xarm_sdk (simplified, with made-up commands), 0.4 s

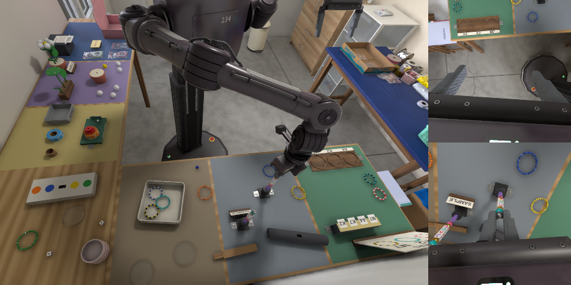R 581 34 194, 0 -1 -100, 0 100 -1, 12. L 284 422 456, 41 -14 -90, -48 -88 -8, 110. Base. Camera 705 -348 794, -46 33 -82, 48 87 8
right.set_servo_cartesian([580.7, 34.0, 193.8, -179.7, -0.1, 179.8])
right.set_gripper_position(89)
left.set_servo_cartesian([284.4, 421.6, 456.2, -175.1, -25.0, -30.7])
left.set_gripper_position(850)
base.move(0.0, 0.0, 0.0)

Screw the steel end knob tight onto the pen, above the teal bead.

right.set_servo_cartesian([581.1, 34.3, 192.9, -179.9, 0.2, 164.6])
right.set_gripper_position(166)
left.set_servo_cartesian([284.7, 421.8, 455.9, -175.0, -25.0, -30.7])
base.move(0.0, 0.1, 0.0)
